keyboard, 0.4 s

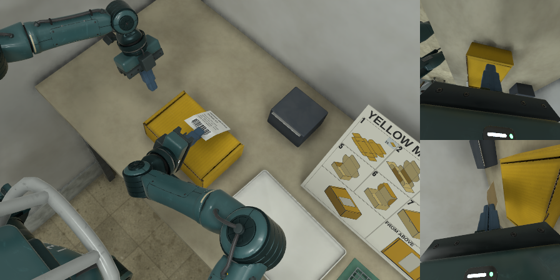R -1 896 430, 56 42 71, -31 90 -30, 0. L -124 927 585, 25 93 -27, 72 1 70, 0. Base. Camera 1072, 3 91 42, 100 -3 0

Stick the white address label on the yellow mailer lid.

R> a12 f8 s3 x1
